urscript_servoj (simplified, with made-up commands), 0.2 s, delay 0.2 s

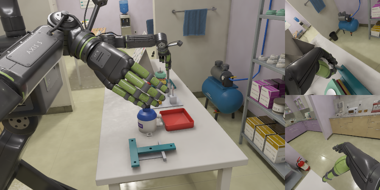R joints 92 80 -60 142 54 -106 141, 418 -344 328, 73 18 -66, 24 -97 0, 96, tips 15 -12 123, 21 106 124, 4 106 125, -13 107 122, -28 104 102. L joints 81 38 -78 44 43 -78 80, 653 490 95, 5 2 -100, -34 -94 -3, 8, tips 12 -31 124, 26 -52 126, 8 -56 126, -10 -43 61, -21 -41 56. Torso joints 436. Base. Camera 355 -784 497, 9 91 -41, 99 -13 -6
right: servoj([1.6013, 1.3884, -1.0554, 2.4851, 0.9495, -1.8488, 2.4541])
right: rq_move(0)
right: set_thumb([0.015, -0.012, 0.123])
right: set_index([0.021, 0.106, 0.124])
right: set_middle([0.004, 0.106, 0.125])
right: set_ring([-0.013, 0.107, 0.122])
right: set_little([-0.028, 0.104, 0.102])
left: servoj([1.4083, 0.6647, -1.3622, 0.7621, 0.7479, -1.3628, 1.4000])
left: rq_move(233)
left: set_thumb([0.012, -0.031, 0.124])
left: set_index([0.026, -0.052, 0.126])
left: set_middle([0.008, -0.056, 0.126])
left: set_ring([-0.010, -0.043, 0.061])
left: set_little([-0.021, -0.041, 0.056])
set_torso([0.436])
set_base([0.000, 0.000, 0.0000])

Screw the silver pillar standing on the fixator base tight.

left: servoj([1.4077, 0.6658, -1.3620, 0.7629, 0.7484, -1.3622, 1.3997])
left: rq_move(216)
left: set_thumb([0.009, -0.026, 0.124])
left: set_index([0.031, -0.054, 0.126])
left: set_middle([0.006, -0.061, 0.125])
left: set_ring([-0.010, -0.042, 0.061])
set_base([0.000, 0.000, 0.0002])
